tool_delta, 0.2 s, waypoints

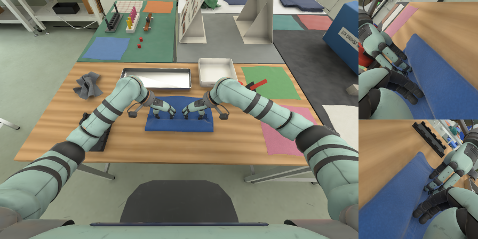R 62 511 316, -2 100 0, -99 -2 10, 44, tips 12 11 104, 18 67 105, 3 68 105. L -65 512 319, 3 100 0, -100 3 -4, 44, tips 12 -11 105, 18 -68 105, 4 -68 105. Base. Head 0 52. Camera 1348, 0 86 51, 100 0 0

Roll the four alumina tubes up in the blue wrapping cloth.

R501500500500500500501t500500500i500500500m500500500 L501500500500500500501t501500500i500500501 B500500500
